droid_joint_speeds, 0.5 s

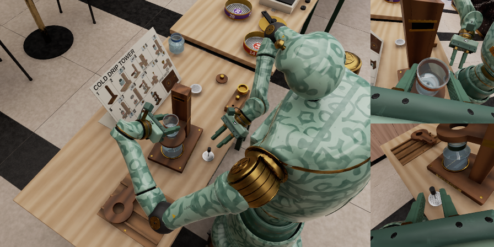R joints 86 26 -132 129 -4 -48 -78, 313 28 100, 27 76 -60, 94 -34 0, 32. L joints 39 36 -23 99 -114 109 -99, 454 141 223, -16 -84 -51, -98 19 0, 57. Torso joints 294. Base. Camera 16 566 1144, 36 -41 -84, -75 -66 0

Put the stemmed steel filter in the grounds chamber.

[-0.11, -0.18, 0.06, -0.25, 0.00, 0.05, 0.02, 0.71, -0.05, -0.01, -0.04, -0.07, 0.00, -0.06, -0.08, 0.61, 0.000, 0.000, 0.000, 0.000]
